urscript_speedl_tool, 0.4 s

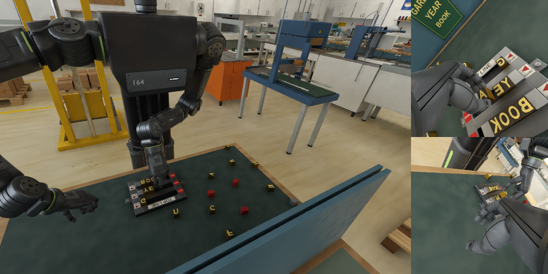R -351 545 381, 0 100 0, 59 0 81, 38, tips 13 14 105, 20 64 105, 6 65 105, -8 34 56, -18 33 50. L -157 558 536, -4 99 11, -45 -12 88, 19, tips 13 -22 105, 20 -54 105, 5 -54 106, -8 -36 47, -18 -35 43. Base. Camera 1474, 3 54 84, 100 -5 0

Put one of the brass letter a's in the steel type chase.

speedl(in_tool([0.000, 0.000, 0.000, 0.00, 0.00, 0.00]), a=5) # right
rq_move(134) # right
set_thumb([0.000, 0.000, 0.000]) # right
set_index([0.000, 0.000, 0.000]) # right
set_middle([0.000, 0.000, 0.000]) # right
set_ring([0.000, 0.000, 0.000]) # right
set_little([0.000, 0.000, 0.000]) # right
speedl(in_tool([0.002, -0.005, 0.032, 0.01, -0.03, 0.00]), a=5) # left
rq_move(241) # left
set_thumb([0.000, 0.000, 0.000]) # left
set_index([0.000, 0.000, 0.000]) # left
set_middle([0.000, 0.000, 0.000]) # left
set_ring([0.000, 0.000, 0.000]) # left
set_little([0.000, 0.000, 0.000]) # left
set_base([0.000, 0.000, 0.000])
